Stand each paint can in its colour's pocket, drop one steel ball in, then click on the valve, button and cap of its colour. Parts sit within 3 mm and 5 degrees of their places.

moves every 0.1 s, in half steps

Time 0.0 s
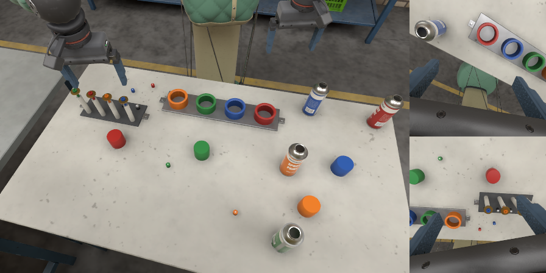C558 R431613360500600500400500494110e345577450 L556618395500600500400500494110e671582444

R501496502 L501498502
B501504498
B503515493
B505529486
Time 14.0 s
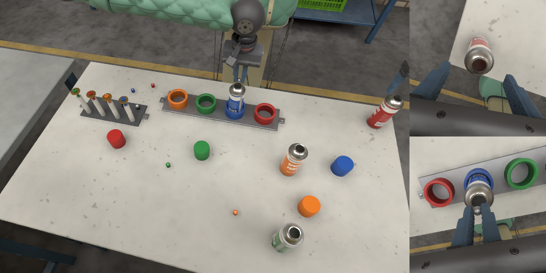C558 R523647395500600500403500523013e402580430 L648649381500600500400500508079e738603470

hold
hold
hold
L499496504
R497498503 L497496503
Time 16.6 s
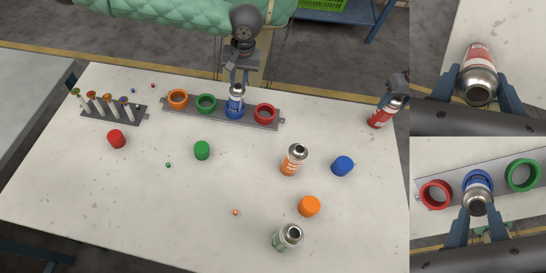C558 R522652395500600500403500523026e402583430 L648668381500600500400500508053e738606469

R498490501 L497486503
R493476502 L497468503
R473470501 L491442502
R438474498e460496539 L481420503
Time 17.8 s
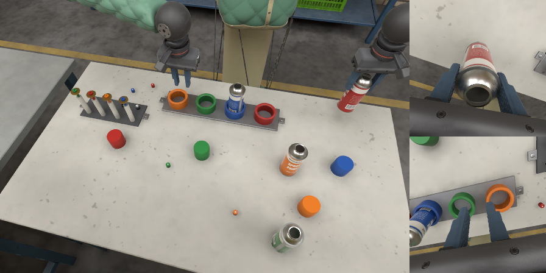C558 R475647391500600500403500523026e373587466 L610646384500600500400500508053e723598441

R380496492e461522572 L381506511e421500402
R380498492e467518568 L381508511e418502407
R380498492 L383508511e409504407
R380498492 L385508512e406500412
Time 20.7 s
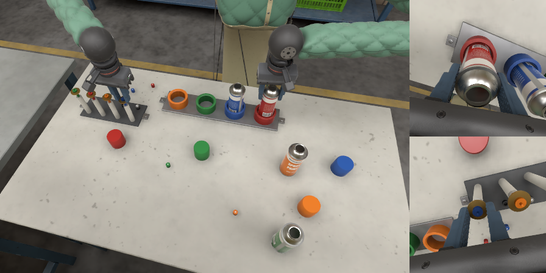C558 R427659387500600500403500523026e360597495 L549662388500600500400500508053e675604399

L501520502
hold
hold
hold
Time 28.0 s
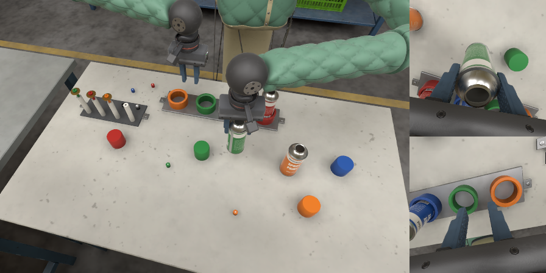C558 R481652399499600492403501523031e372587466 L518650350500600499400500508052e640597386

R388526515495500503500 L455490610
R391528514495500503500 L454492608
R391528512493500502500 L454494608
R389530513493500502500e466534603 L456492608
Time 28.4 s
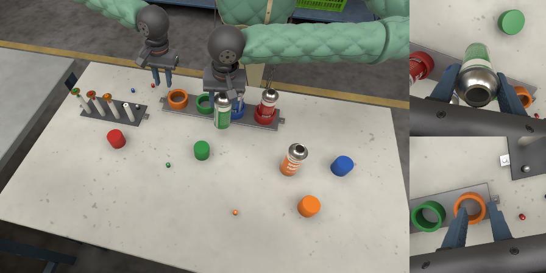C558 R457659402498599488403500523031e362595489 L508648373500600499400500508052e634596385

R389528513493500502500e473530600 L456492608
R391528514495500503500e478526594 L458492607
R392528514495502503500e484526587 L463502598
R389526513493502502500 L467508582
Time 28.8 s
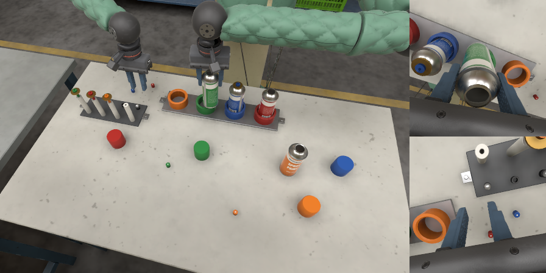C558 R434665404497599484403500523031e357600511 L499648394500600499400500508052e625595384

R387528512493500502500 L479518552
R391528514493500502500 L491522526
R399526512495500503500 L499514510
R412520511495500503500
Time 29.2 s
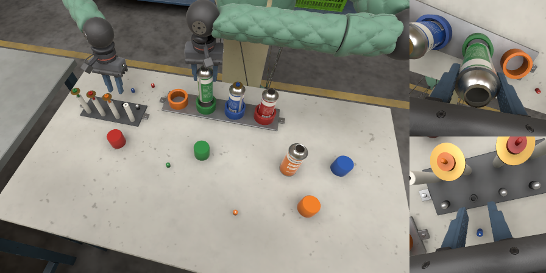C558 R411671406496598480403501523031e356605529 L495652401500600500400500508052e621597384

R438514508
R461508506498500501500
R484502504
hold
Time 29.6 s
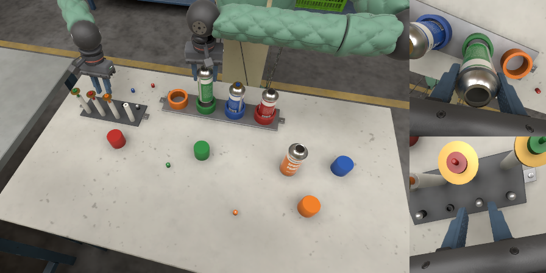C558 R401674408495598479403500523031e356606536 L495652401500600500400500508052e621597384

hold
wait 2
R502508501 L504508501
R502522501 L504520501
R502538501 L502532501
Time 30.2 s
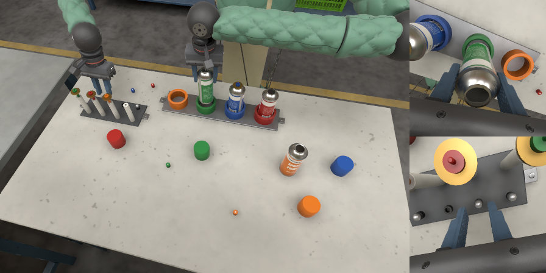C558 R401677407495598478403500523031e356607535 L496654401500600500400500508052e621598384

R502546501 L502538501
R502538501 L502540501
R501524502 L501540502
R503508503 L501528502
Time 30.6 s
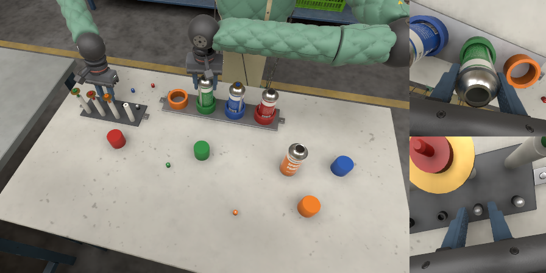C558 R401685407495598479403500523031e356607534 L495662401500600500400500508052e621603384

L503520503
L503508503
hold
R502496501500500500479 L501498502500500500524
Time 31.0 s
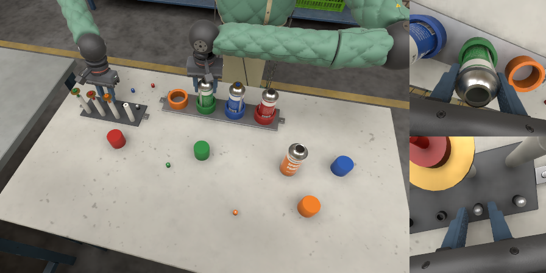C558 R401685407495598478403500523031e356607534 L496665401500600500400500508052e621605384

hold
hold
R501496502
hold
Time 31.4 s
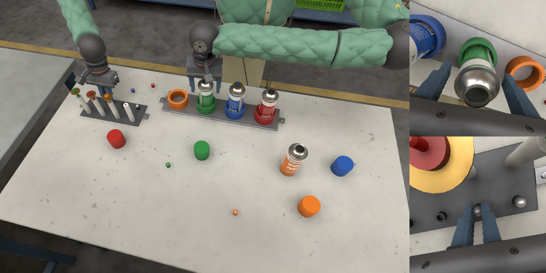C558 R401685407495598479403500523013e356607534 L496666401500600500400500508076e621605384

hold
R501494502 L502494501
R501480502e499500487 L502480501e492488500
R506460502 L501462502
R525440501502500501500 L503432503
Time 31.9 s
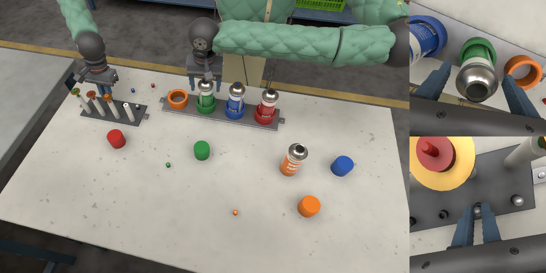C558 R401682407495598478403500523013e356607534 L495662401500600500400500508076e621602384

R550432499504500499500 L504410499
R580434495506500500500 L509406482
R599444494506500500500 L514420462
R610454493507500498500 L524438436
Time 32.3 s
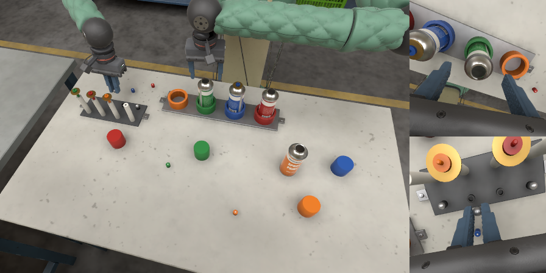C558 R415670406495598482403500523013e356605526 L497645397500600500400500508076e623593384

R614458494507500498500e507472407 L530452413e510492503
R615460496507500498500e512466397 L534466399e522490504
R611458495507500498500e515464400 L534478399
R613460498507500496500 L537484396
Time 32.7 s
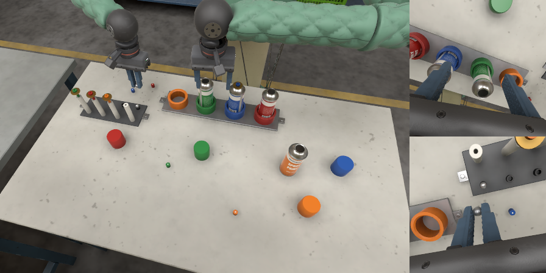C558 R438662405496599487403500523013e357599507 L503638377500600501400500508076e629590385

R613460496507500498500 L535486395
R611462495507500498500 L534490397
R614460494507500498500e538466386 L534490397
R612460493507500498500e543464387 L532492407
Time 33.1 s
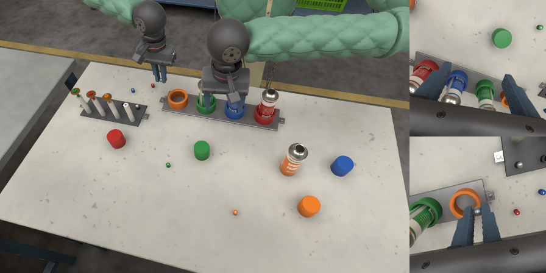C558 R461654403498600492403500523013e363592486 L510636355500600501400500508076e633590386

R611458495507500498500e552462388 L527490423
R615458496507500498500e555464389 L519492445
R609464497507500498500e560466396 L513494468
R601472496507500498500 L506494487
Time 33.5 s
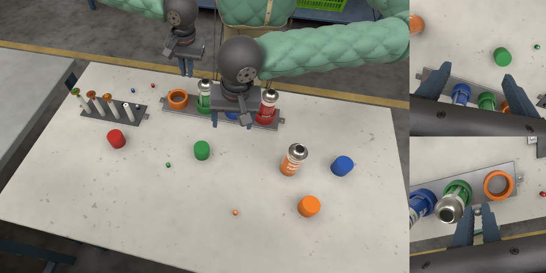C558 R484647402499600497403499523013e374583464 L514635342500600501400500508076e633590386

R582486497505500497500
R552504500
R527514501502500499500
R510510503
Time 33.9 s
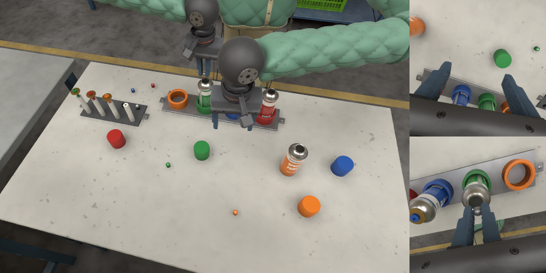C558 R495647401500600500403500523013e381582453 L514635342500600500400500508076e632590386

hold
hold
hold
R502498501 L504498501
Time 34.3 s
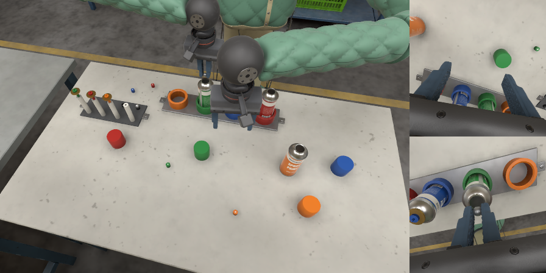C558 R496647401500600500403500523013e381582453 L514635342500600500400500508076e633590386

hold
hold
hold
R501506502
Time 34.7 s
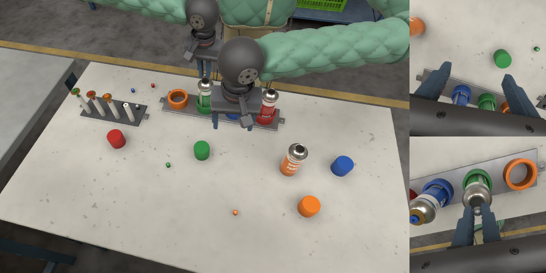C558 R495648401500600500403500523013e381582453 L514635342500600500400500508076e633590386

R503514503
R503518503
R503514503500498500513
hold
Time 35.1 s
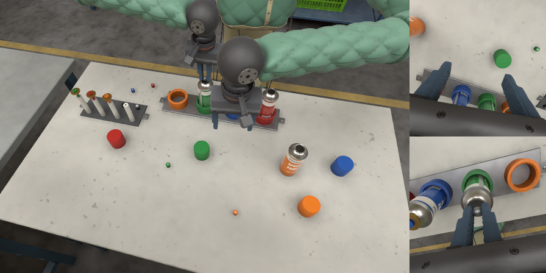C558 R496652401500600500403500523024e381584452 L514635342500600500400500508076e633590386

hold
R502498501
R502496501
R499484502e502494499
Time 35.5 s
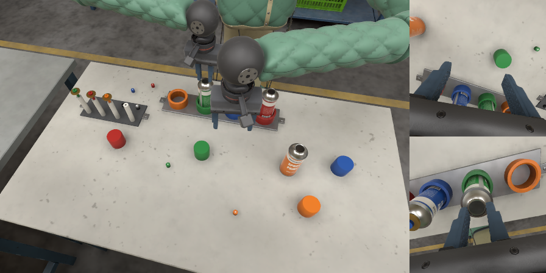C558 R495651401500600500403500523026e381584452 L514635342500600500400500508076e633590386

R493472502
R466470501
R438476500
R409486500e453518572
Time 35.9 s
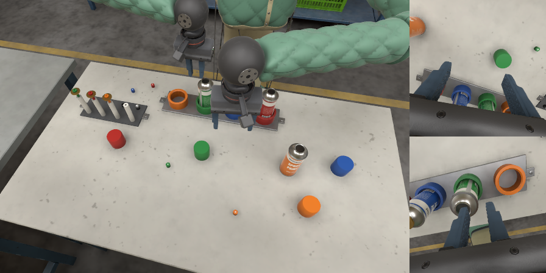C558 R486646401500600500403500522026e377583459 L514635342500600500400500508076e633590386

R395494498e451520582 L498498506
R388498498e454524585 L488502513498500499500
R389498497e459528582 L473508524498500501460
R389496497e463524581 L448516540496500501460
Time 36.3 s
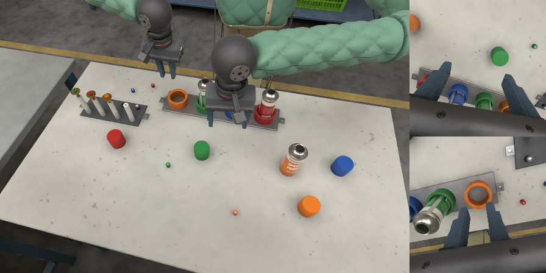C558 R463647400501600500403501522026e367588478 L510636345500600499400500508076e631590385

R389496497 L427524555494500500460
R390496499 L414528565494500500460
R387498498499502502500 L409528568493500502477
R388498498 L412528565493500502500
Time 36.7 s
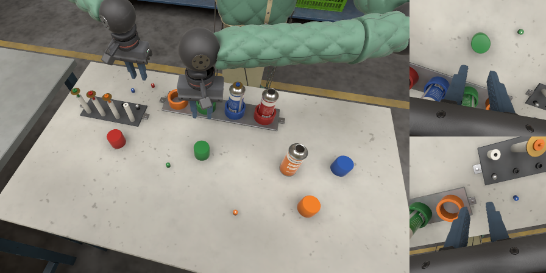C558 R439647399500600500403500523026e360593496 L491643357499600494400500508030e619592384

R391496497 L414530565494500500500
R393496498e488514553 L414528565494500500500
R391498497e492510545 L412528565493500502500
R387496496e493512542 L409528568493500502500
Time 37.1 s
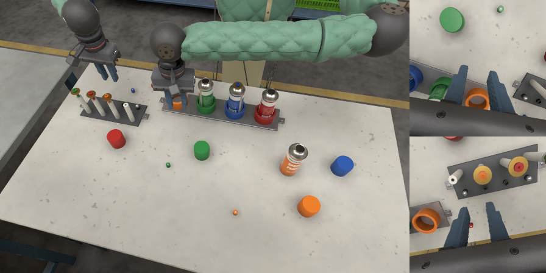C558 R415647398500600500403500523026e357597509 L472650371499599489400500508030e602594384

R389496497e495516534 L411530567494500500500
R391496497e496510528 L414526565494500500500
R391498497 L411530567493500502500
R405504499 L414526564491500502500
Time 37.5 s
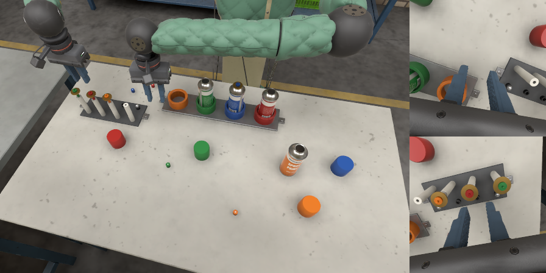C558 R392647397501600500403500523026e356599518 L454656384499599485400500508030e584596387

R418514498 L411530567491502502500
R449520498 L414536565493500502500
R477518500 L419542561493500502500
R498510501 L432550552
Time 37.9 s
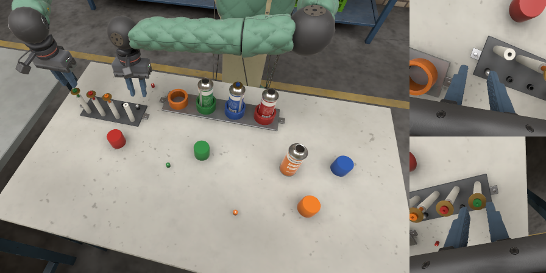C558 R382652397500600500403500523026e356601521 L436665396498598480400500508030e565598392

L450554540494500500500
L473548524496500501500
R504496501 L489532511
L499514502
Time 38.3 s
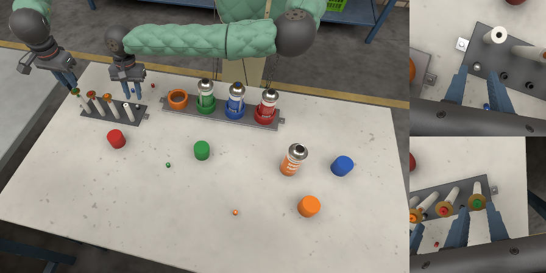C558 R383652397500600500403500523026e356601521 L430674401498597478400500508030e556603395

hold
hold
hold
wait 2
R503494503
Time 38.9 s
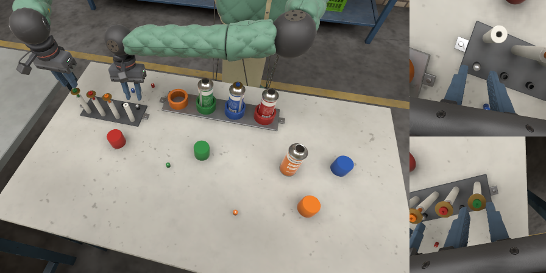C558 R383652397500600500403500523026e356601521 L430674400498597478400500508030e556603395

hold
hold
hold
L501510502
L501524502
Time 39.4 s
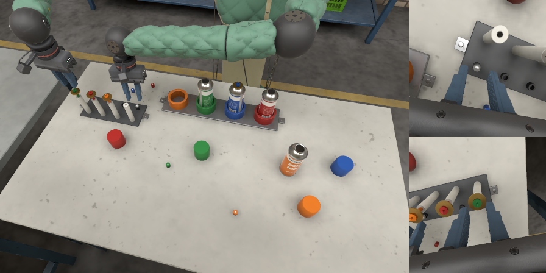C558 R383652397500600500403500523026e356601521 L430676401498597478400500508030e556604395

L501540502
L501546502
L501538502
L503524503
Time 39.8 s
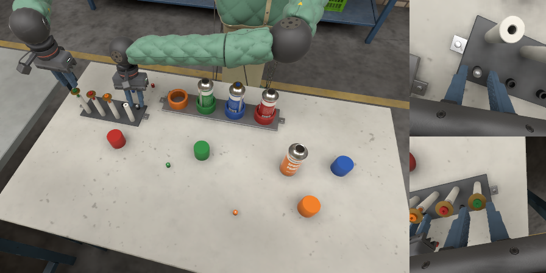C558 R383652397500600500403500523026e356601521 L430685400498597478400500508030e555608396

L503510503
hold
hold
L501496502500500500480
hold
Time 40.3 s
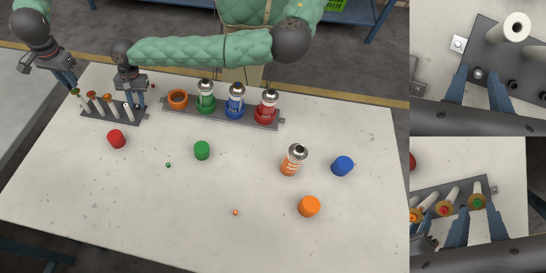C558 R383652397500600500403500523026e356601521 L430686401498597478400500508022e555609396

hold
hold
L502488501
L502470501499500502497
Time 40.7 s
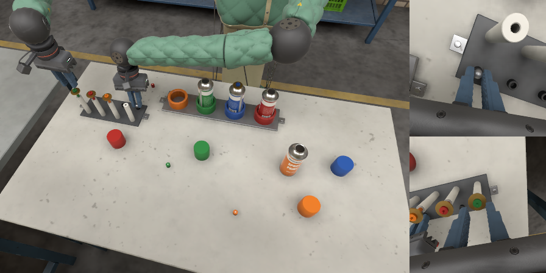C558 R383652397500600500403500523026e356601521 L430684401498597478400500508012e555609396

L510444501500500500497
L522418502502500501497
L539406500504500499500
L561408496504500499500
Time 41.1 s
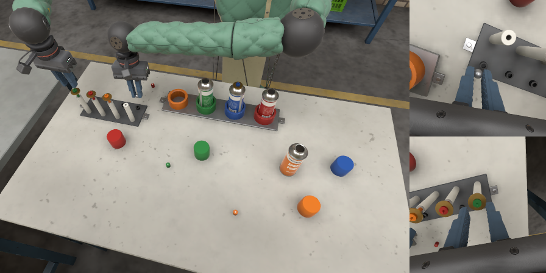C558 R383652397500600500403500523026e356601521 L435669400498598479400500508012e560601394

L581418493506500500500
L596432491506500500500
L602444491506500500500e584492475
L606454492506500500500
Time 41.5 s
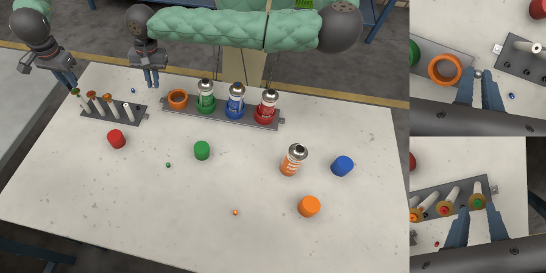C558 R383652397500600500403500523026e356601521 L454656398498599483400499509012e578594388

L608462492
L610468491505500497500
L610472491507500498500
L613474489507500498500
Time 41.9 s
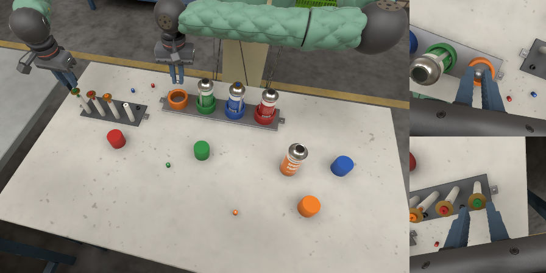C558 R383652397500600500403500523026e356601521 L476649396498599487400499509012e600592384

L615478490507498498500
L612480491
L612482491506500500500
L612480491506500500500
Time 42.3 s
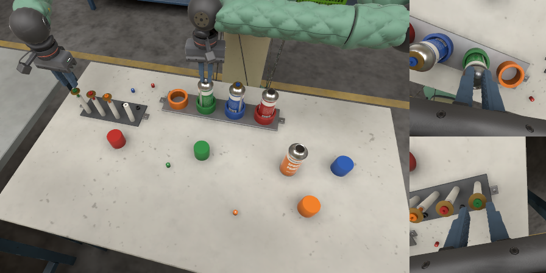C558 R383652397500600500403500523026e356601521 L499646394499600491400499508012e623591384

L615480490506500500500
L612482491505500497500
L610482491505500497500
L610480491506500500500e598500527
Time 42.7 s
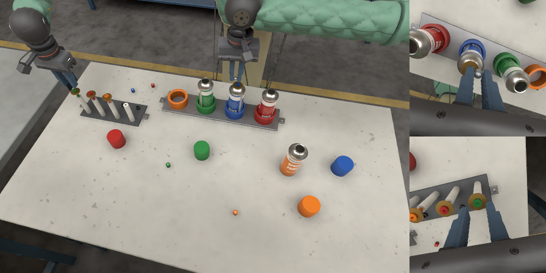C558 R383652397500600500403500523026e356601521 L522642392499600494400500508012e646592388

L613484489506500500500
L612490491506500500500
L604504491505500497500
L583522494504500499500
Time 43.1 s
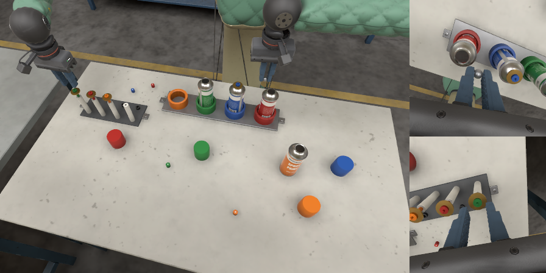C558 R383651397500600500403500523026e356601521 L544642389500600498400500508012e668593396

L555532496504500499500
L530532498
L510520501
L503508503
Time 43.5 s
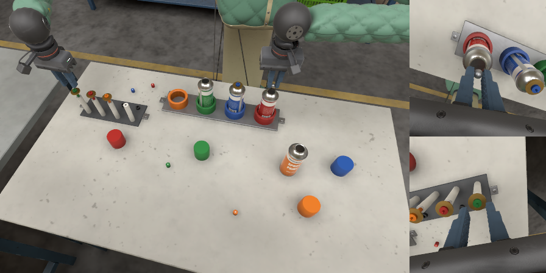C558 R383652397500600500403500523026e356601521 L549648389500600500400500508012e675598399

hold
hold
hold
hold
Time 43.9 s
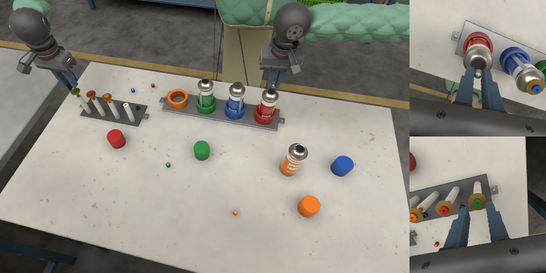C558 R383652397500600500403500523026e356601521 L549648389500600500400500508012e675598399

R504512501 L502508501
R503530503 L502516501
R503536503 L502518501
R503528503 L502512501e493506496
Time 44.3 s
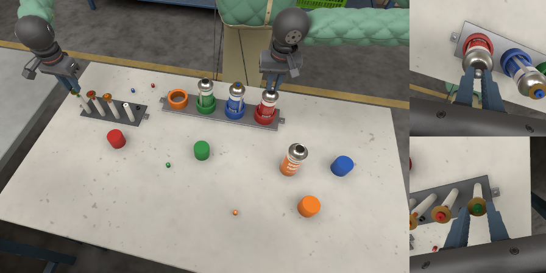C558 R383658397500600500403500523026e356602521 L549651388500600500400500508012e675599399

R503514503 L501508502e491504495
Le491504495
hold
hold
R502496501500498500474 L504496501500500500513
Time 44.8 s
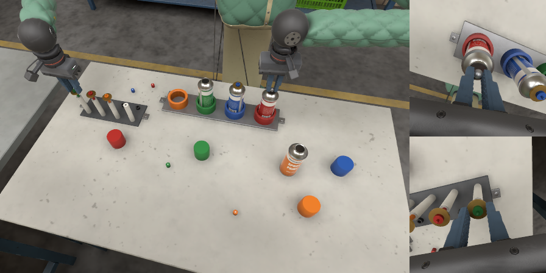C558 R383659397500600500403500523026e356602521 L549652389500600500400500508012e675599399

hold
hold
L501498502
hold
